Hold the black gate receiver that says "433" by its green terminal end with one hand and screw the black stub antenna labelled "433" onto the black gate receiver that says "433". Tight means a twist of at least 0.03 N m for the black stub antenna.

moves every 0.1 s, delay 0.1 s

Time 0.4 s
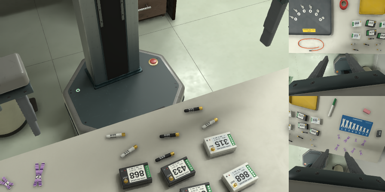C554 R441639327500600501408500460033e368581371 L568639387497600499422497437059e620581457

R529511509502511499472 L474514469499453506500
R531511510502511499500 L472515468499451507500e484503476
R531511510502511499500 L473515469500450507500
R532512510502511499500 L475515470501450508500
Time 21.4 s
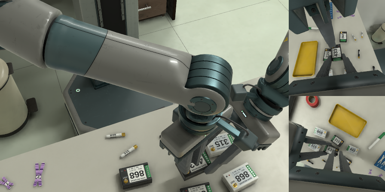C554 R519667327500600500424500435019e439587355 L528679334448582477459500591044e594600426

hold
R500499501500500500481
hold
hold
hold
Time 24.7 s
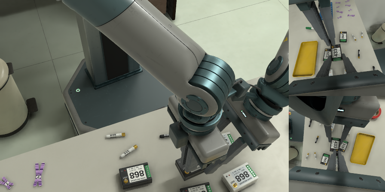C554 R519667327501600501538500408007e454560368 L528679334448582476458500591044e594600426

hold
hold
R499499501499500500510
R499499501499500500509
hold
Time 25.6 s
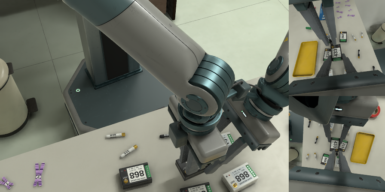C554 R519667327501600500551500414016e452562366 L528679334448582476459500591044e594600426

R499499500500434500500e473545475
R498499499499432500500
R499499500499431500500
R500499501499431500500
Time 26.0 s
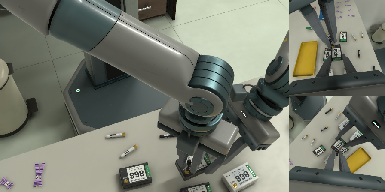C554 R518667326500600500594500467016e443574359 L527679334448582477459500591044e594600426

R500499502500430500500
R500499501500430500500
R499499501500430500500
R500499501500430499500e499512497
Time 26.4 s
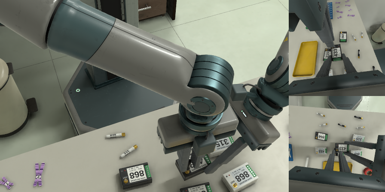C554 R519667327500600500588500548016e441579357 L528679334448582476459500591044e594600426

R500499501500430499500
R500499501499430499500
R500499501499431500500
R499499501499431500500
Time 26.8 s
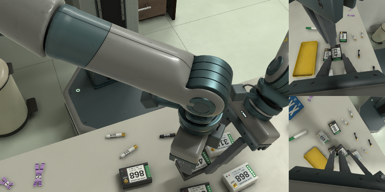C554 R519667327501600500513500599016e440583356 L528679334448582476459500591044e594600426

R500499501500431500500
R500499502500430500500
R500499502500430500500e502512498
R499499502499430500500
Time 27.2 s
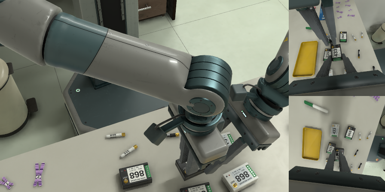C554 R519667327501600500443500582016e439587355 L528679334448582477459500591044e594600426

R499499501499430500500
R500499501499430500500
R500499501500430500500e505508499
R500499501500443500500
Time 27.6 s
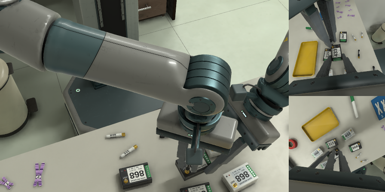C554 R519667327501600500401501513016e438589355 L528679334448582477459500591044e594600426

R500499502500465500500
hold
hold
R499499501
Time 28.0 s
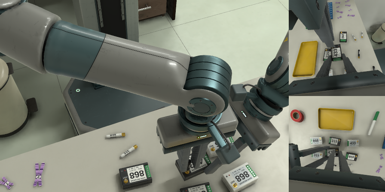C554 R519667327501600500404501472016e438590355 L528679334448582477459500591044e594600426

hold
R499499501500500500484
R500499501
hold
hold
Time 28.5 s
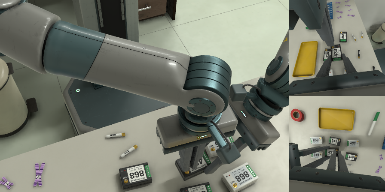C554 R519667327501600500404501472007e438590355 L528679334448582477459500591044e594600426

R500499501500513500500
R500499501500535500500
R500499501500555500500
R500499501500566500500
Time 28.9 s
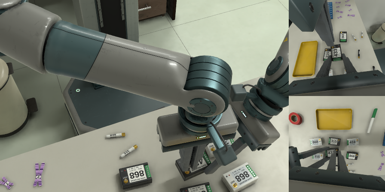C554 R519667327501600500400501495007e438589355 L528679334448582477459500591044e594600426

R500499501500569500500e505493502
R500499501500570500500
R499498501500570500500
R500499501500570500500
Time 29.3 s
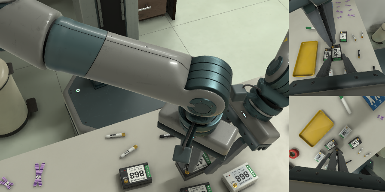C554 R519667327500600500428500570007e439586355 L528679334448582476458500591044e594600426

R500499501500570500500
R500499501500569500500e507491503
R500499501500569500500
R500498501500570500500
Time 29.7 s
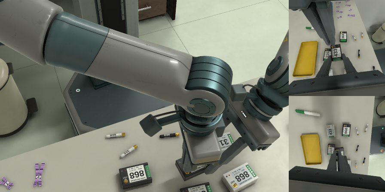C554 R519667327501600501503499600007e440583356 L528679334448582476458500591044e594600426

R500498501500570500500
R500499501500570500500
R499499501500570501500
R499499501500570501500e509489505
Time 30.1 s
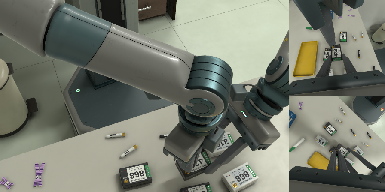C554 R519667327501600501583499556007e441580357 L528679334448582476458500591044e594600426

R500499501499570501500
R500499501499569500500
R500499501499569500500
R499499501500570500500
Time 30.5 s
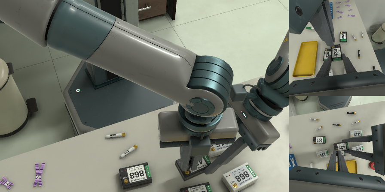C554 R519667327501600500597499476007e443575359 L528679334448582476458500591044e594600426

R499499501500570501500
R499499500500570501500e514488507
R500499501500557501500
R500498501500535500500
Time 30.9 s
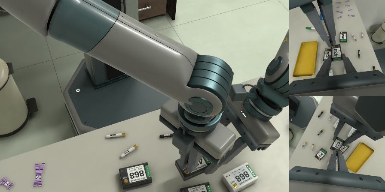C554 R519667327501600501549500413007e446570361 L528679334448582476459500591044e594600426

hold
R499499501
hold
hold
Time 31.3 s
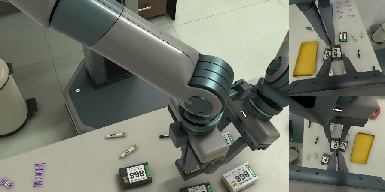C554 R519667327501600501538500408007e446569362 L528679334448582476459500591044e594600426

R499499501499500500510
R499499501499500500509
hold
hold
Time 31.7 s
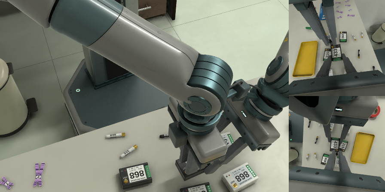C554 R518667327501600500538499408016e446569362 L528679334448582477459500591044e594600426

R500499501500488501500e500514495
R500499501500465501500
R500499501500445500500
R500499501500434500500
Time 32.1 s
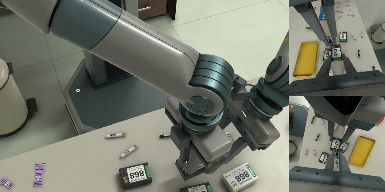C554 R519667327500600500573500432016e444573360 L528679334448582477459500591044e594600426

R499499501500431500500
R500499501499430500500
R500499501499431499500
R500499501500431499500
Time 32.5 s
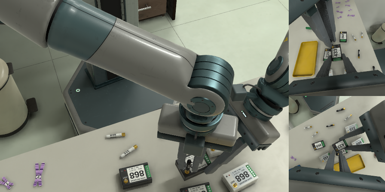C554 R519667327501600500600499508016e442578358 L528679334448582476459500591044e594600426

R499499501500430500500
R499499501500430500500
R500499501499430500500
R500499502499431500500e500511498
